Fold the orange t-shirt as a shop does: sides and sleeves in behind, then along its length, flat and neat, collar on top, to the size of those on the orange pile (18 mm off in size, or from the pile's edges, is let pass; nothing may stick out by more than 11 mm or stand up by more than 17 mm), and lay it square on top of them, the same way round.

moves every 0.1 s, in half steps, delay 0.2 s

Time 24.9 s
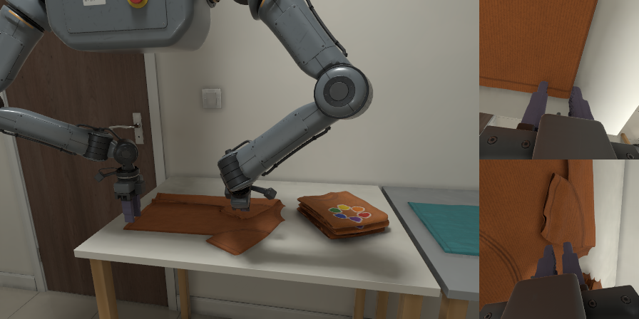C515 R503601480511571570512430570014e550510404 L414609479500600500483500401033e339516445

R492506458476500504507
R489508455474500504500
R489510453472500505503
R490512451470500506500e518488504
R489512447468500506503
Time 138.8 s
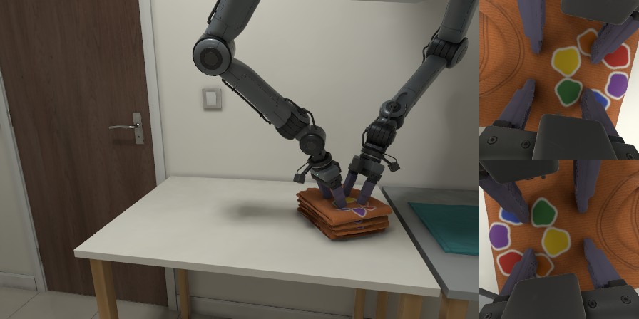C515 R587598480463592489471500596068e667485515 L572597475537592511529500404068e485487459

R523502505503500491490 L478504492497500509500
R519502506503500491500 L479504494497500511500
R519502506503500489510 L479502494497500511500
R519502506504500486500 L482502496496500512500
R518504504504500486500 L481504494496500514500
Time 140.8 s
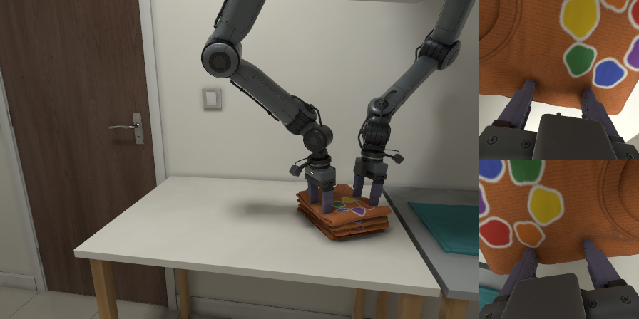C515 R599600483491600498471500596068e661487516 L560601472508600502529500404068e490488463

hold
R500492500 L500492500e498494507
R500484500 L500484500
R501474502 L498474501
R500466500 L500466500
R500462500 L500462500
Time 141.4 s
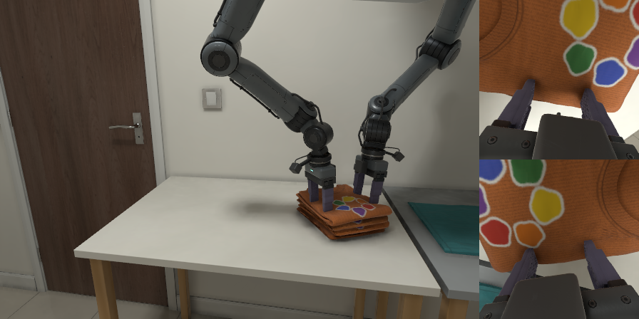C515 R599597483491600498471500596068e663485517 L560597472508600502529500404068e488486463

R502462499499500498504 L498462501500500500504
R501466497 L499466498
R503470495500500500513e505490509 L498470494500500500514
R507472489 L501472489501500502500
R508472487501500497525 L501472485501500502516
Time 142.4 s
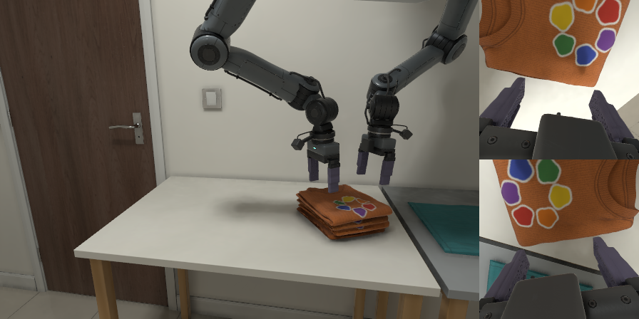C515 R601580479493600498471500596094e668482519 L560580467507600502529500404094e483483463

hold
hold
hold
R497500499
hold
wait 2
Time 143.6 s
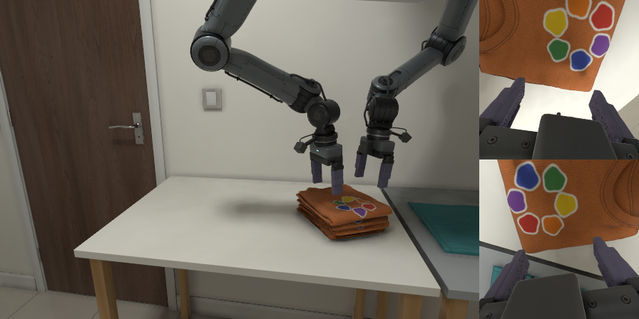C515 R597583476489599496471500596094e666484518 L564583466511599503529500404083e483484461

R482520485498500507480 L517520494503500495491
R488522489 L513522496501500496500
R491524491499500503500 L512524498501500496500
R493526492 L508526497
R496528495e484508497 L505528496
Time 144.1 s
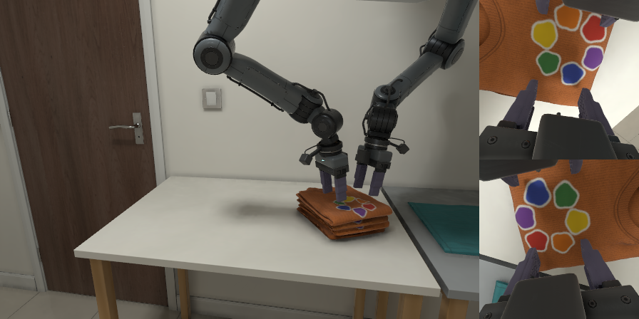C515 R593589472484599495471500596060e664486516 L568589465516599504529500404060e485486461

R499528498 L504528499
R498526501 L503526501
R499522498 L502522499e513504506
R499518498 L501518497
R500516500 L499516503
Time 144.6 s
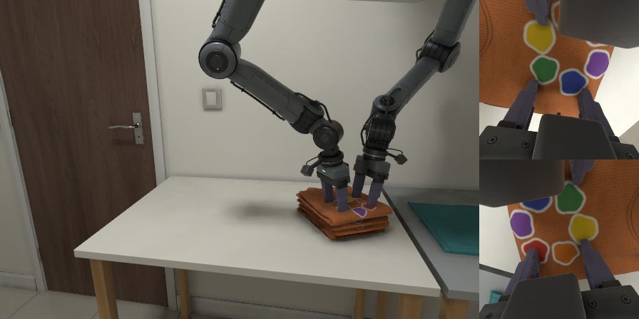C515 R592597471484599495471500596060e660489513 L570597464517598505529500404060e489489461

R500516500 L500514500
R500514500 L500514500
R500512500 L500512500
R500508500 L500510500
R500506500 L500506500
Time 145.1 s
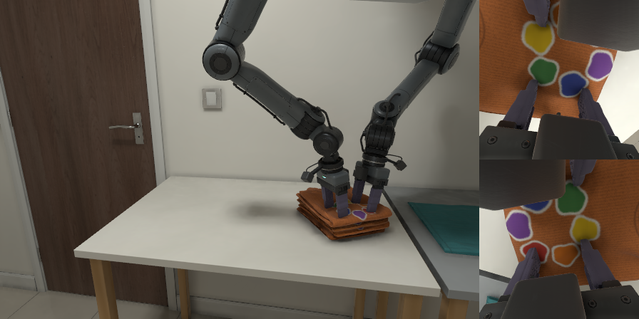C515 R592601471484598495471500596060e659490512 L570601464517598505529500404060e491490461

hold
hold
hold
hold
hold
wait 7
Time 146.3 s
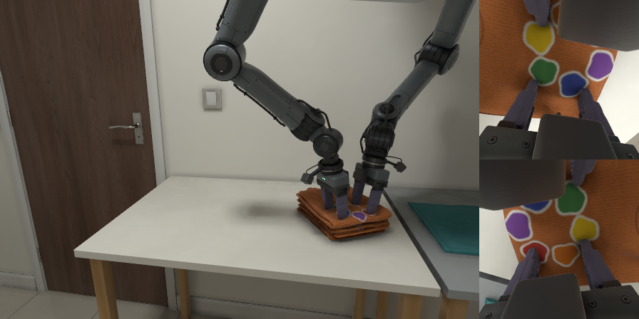C515 R592601471484598495471500596060e659490512 L570601464517598505529500404060e492490460

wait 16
R500496500 L500496500
R500490500 L500490500
R501482502 L498482501
R501474502 L498474501
R500468500 L500468500
R502466499e508488512 L499468498
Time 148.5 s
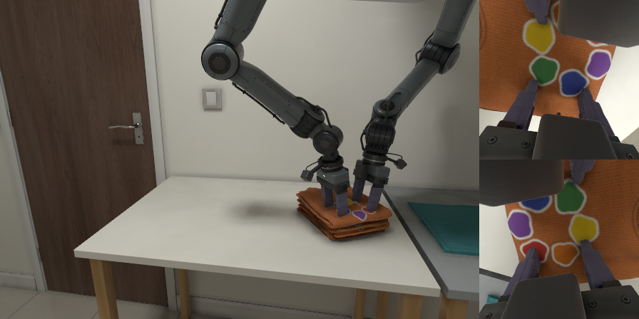C515 R592598471483598495471500596060e660489513 L569597464517598505529500404060e489489460

R502468499 L499468498
R503470501500500500503 L498470501500500500503
R505472503 L496472501501500502500
R508474504501500497510 L492474501499500503511
R513476506503500495500 L487476500499500503500e492490507
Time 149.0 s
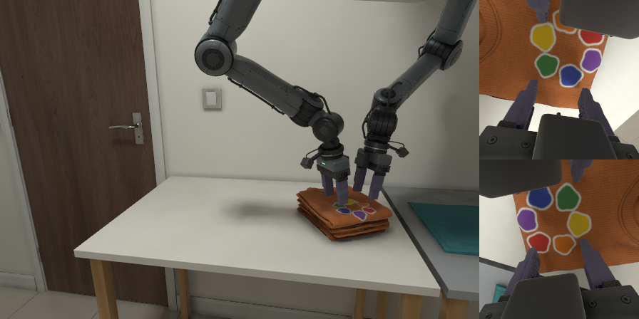C515 R593589471483598495471500596063e664486516 L569589464516599505529500404060e485486460

R514476510501500496511 L484476501497500505522
R520476515502500493500 L482476502498500507500
R525478517503500491513 L478476503499500509513
R525478517503500491500 L473476501497500509500
R527478516501500491500e506490511 L476478504497500509500
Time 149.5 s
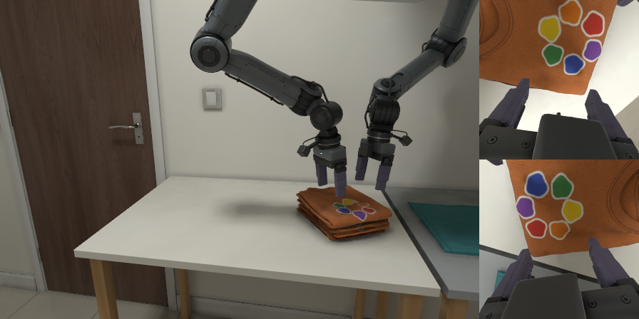C515 R598582474489599497471500596094e667484517 L564582464511599503529500404094e483484461

R516486511e503492508 L486488503
hold
hold
hold
hold
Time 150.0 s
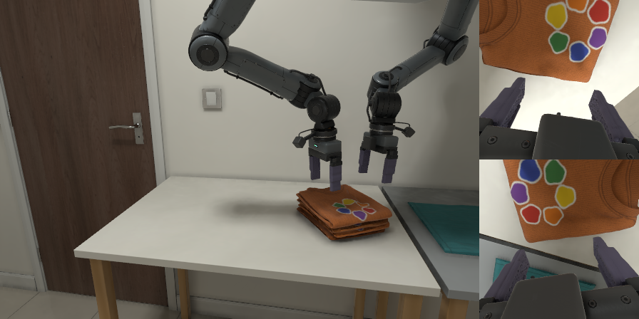C515 R601579477493600498471500596094e668483518 L561579465507600502529500404094e482483461

hold
R486504522501500502487 L501504527499500498488
R471510546499500504477 L503508554501500496477
R466512556497500505500 L503512566503500495500
R470512550497500505472 L504514556503500495469
R474514542499500504500 L504514551501500496500
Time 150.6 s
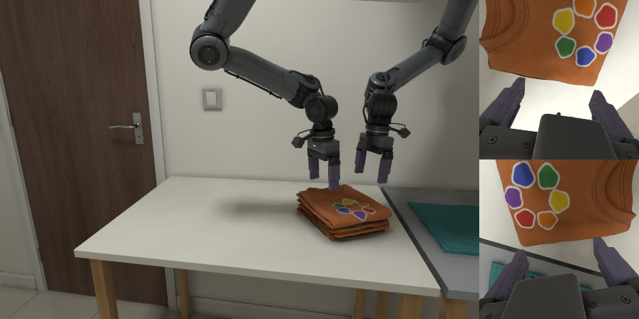C515 R597580483491600497471500596083e666482520 L561580472509600502529500404090e483482464

R475516540499500504494e485494511 L503516547501500496488e511494520
R478518535e482496510 L501518542
R480520530501500502500e485500505 L501520535501500497500
R484520522501500502500 L503520528
R487520519 L504520524
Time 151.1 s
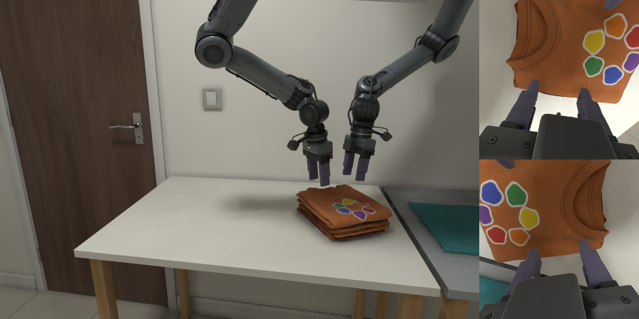C515 R590585494488599496471500596056e662481522 L561585486512599503529500404057e486482468

R489524516 L503524520
R492528513 L501528516
R494530508 L502530512
R496528508 L503528509
R497524505 L501524504
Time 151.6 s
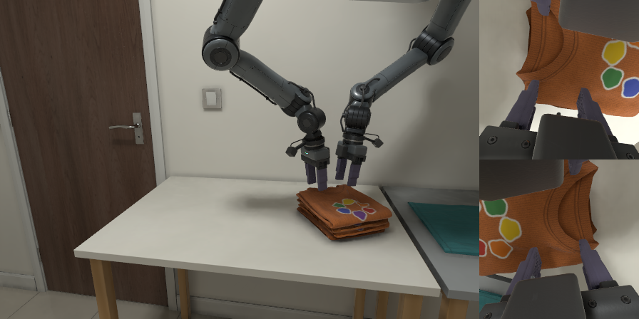C515 R587591499487599496471500596056e659482521 L562591491513599504529500404057e489483470

R499518503 L500518500
R502516499 L497516499
R502514499 L498514501
R503512501 L498512501
R504512501 L497512499
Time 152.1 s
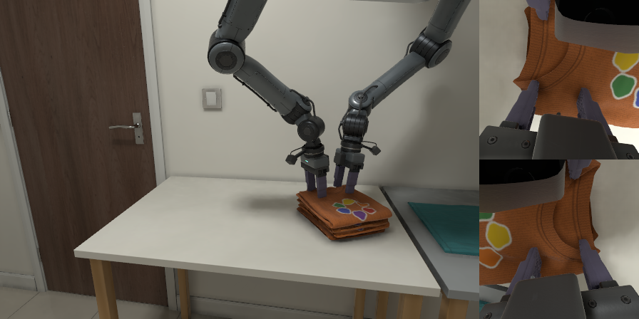C515 R586597500487599496471500596056e656484520 L562597492513599504529500404057e493485469

R504512501500500500497 L497512499500500500497
R503510501499500498509 L497510499501500502500
R503508501 L497508499499500503500
R502506499 L497506499499500503496
hold
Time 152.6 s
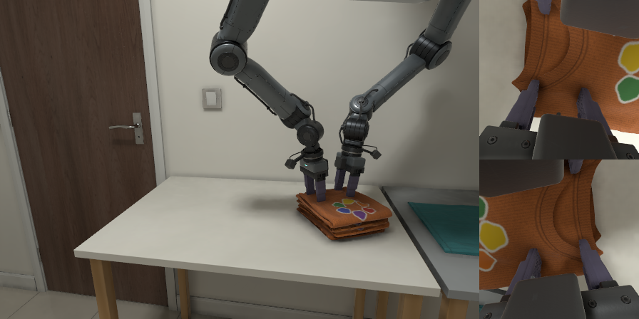C515 R587601500488599496471500596056e655486518 L562601492512599504529500404054e494487469

L497502499
hold
hold
hold
L500500500500500500503
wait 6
L500500500500500500497
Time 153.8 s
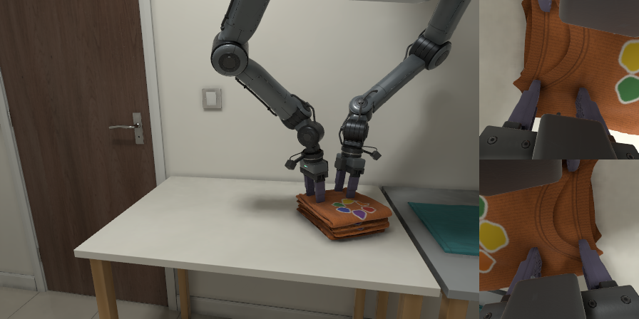C515 R587601500488599496471500596055e655486518 L561601492511599503529500404053e495487469

L500500500500500500490
L500500500500500500490
L499502498500500500490
L499500498
R500494500 L498494501500500500510
R503488501 L498488501
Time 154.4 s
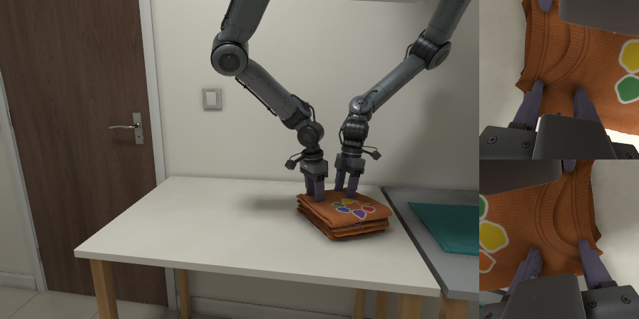C515 R587601500488599496471500596055e655486518 L561601492512599503529500404046e495487469

R501480502 L500482500
R500474500e504488513 L502474499e490488508
R500470500 L500470500
R501470502 L499468503
R502470499 L499468498
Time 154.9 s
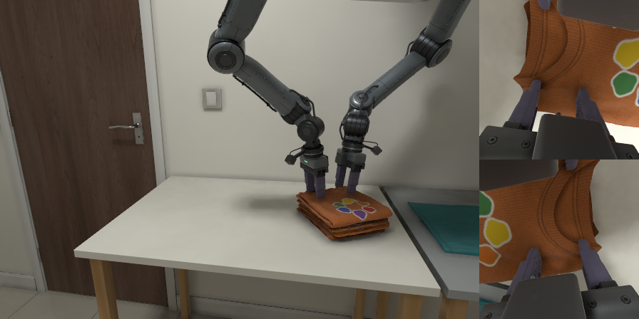C515 R588595500488599496471500596055e657483521 L561595492512599504529500404055e491484470

R502468499502500499503 L499470498500500500503
R505470496 L498472494
R509472489499500498512 L496472487499500503509
R515472482 L494470477
R520472478501500496512 L494470468499500503512
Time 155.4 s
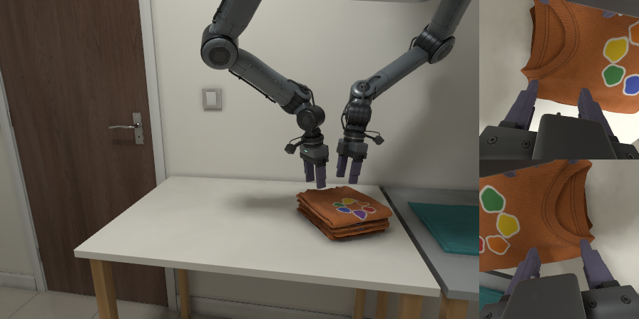C515 R589587499489599497471500596067e661481523 L560587490511599503529500404067e487482469

R524470471 L491472461499500503500
R527470466501500496514 L489470455499500504514
R534470463503500495500e515494501 L490470451497500505500e485494492
R528474470501500496500 L491474459
R516486484 L494486481499500503500
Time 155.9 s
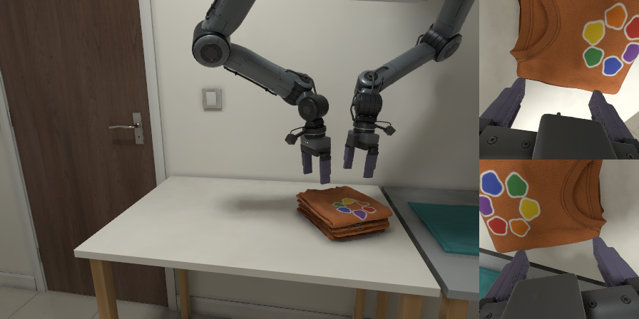C515 R596578491492600498471500596094e666479523 L558578479508600502529500404094e482480466

hold
hold
hold
B498500500
B491500500
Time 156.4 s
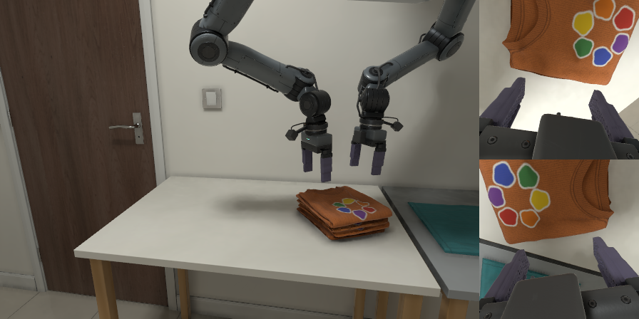C515 R598576489493600498471500596094e667479523 L557576477507600502529500404094e481480466

L501500497 B480500500
B468500500
B458500500
B450500500
B443500500
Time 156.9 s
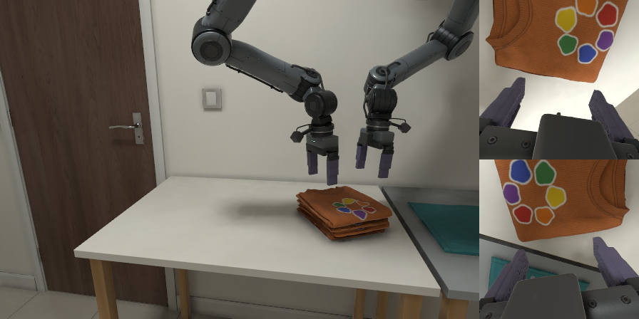C515 R602576476493600497471500596094e671479510 L561576464507600502529500404094e485480453

B438500500
B436500500
B437500500
B439500500
B444500500
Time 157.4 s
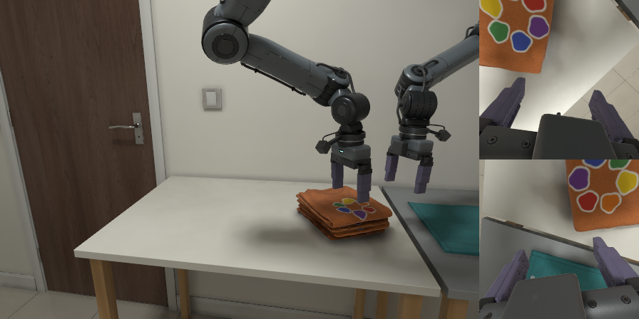C515 R612576444493600497471501596094e681479478 L571576431507600502529499404094e495480421

B451500500
B459500500
B469500500
B481500500
B492500500
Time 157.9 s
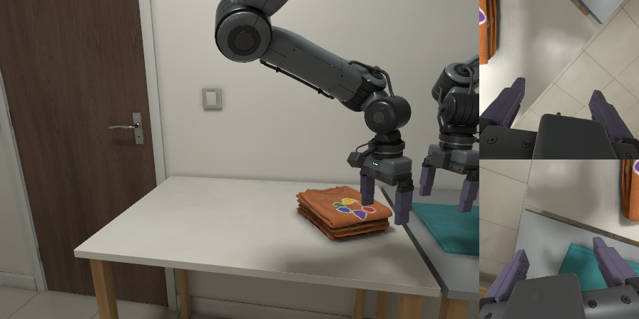C515 R619576420493600497471501596094e687479456 L579576408507600502529500404094e502480399

hold
hold
hold
hold
hold
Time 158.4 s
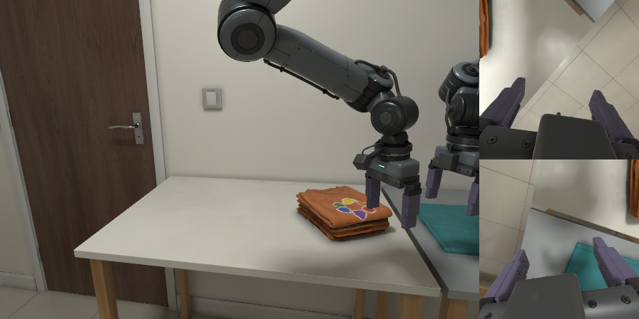C515 R620576418493600498471500596094e689479451 L579576405507600502529500404094e504480394

hold
hold
hold
hold
hold
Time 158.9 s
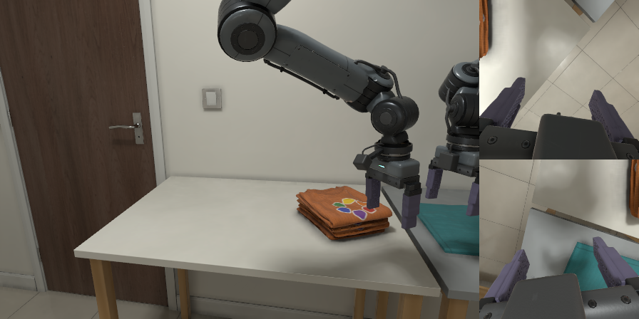C515 R620576417493600498471500596094e689479451 L579576405507600502529500404094e504480394

hold
hold
hold
hold
hold
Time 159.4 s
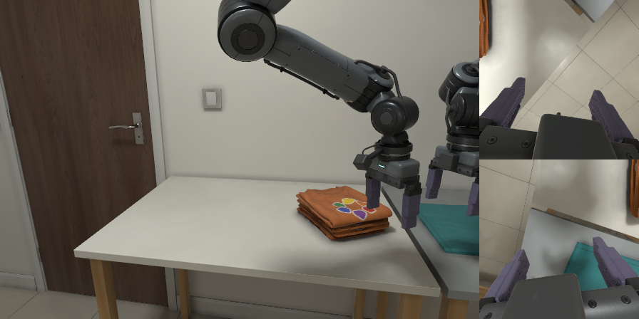C515 R620576417493600498471500596094e689479451 L579576405507600502529500404094e504480394

done
